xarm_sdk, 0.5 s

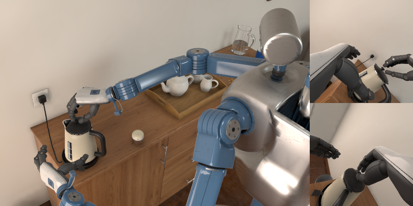R 650 526 1063, 28 31 -91, 61 68 42, 15, tips 22 49 177, 30 84 178, 6 87 183, -18 85 173, -39 87 155. L 556 646 997, 64 -75 -17, -76 -65 -1, 136, tips 22 25 170, 29 -157 172, 5 -159 173, -18 -158 168, -40 -155 141. Camera -334 979 2039, 57 -53 -64, -64 -77 7
right.set_servo_cartesian([650.1, 526.0, 1062.9, 155.1, 0.1, 138.1])
right.set_gripper_position(94)
right.move_thumb(21.6, 48.9, 176.8)
right.move_index(30.0, 83.6, 177.9)
right.move_middle(5.5, 87.0, 182.7)
right.move_ring(-17.6, 84.6, 172.8)
right.move_little(-39.4, 87.5, 155.2)
left.set_servo_cartesian([556.2, 645.9, 997.4, -177.5, -80.0, -51.8])
left.set_gripper_position(850)
left.move_thumb(21.6, 24.7, 169.8)
left.move_index(29.5, -157.4, 171.6)
left.move_middle(5.3, -158.6, 173.1)
left.move_ring(-17.8, -158.4, 167.8)
left.move_little(-39.5, -154.7, 140.8)

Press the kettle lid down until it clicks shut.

right.set_servo_cartesian([606.3, 467.8, 1129.6, 155.5, -0.3, 138.3])
right.set_gripper_position(248)
right.move_thumb(21.5, 36.2, 176.7)
right.move_index(30.0, 97.0, 177.8)
right.move_middle(5.6, 97.7, 177.6)
right.move_ring(-17.7, 98.2, 172.8)
right.move_little(-39.4, 101.1, 155.2)
left.set_servo_cartesian([554.1, 644.3, 999.6, -176.9, -80.1, -52.4])
left.move_thumb(21.7, 25.5, 169.3)
left.move_index(29.5, -157.4, 171.7)
left.move_middle(5.4, -158.6, 173.1)
left.move_ring(-17.8, -158.6, 167.8)
left.move_little(-39.7, -156.3, 140.0)
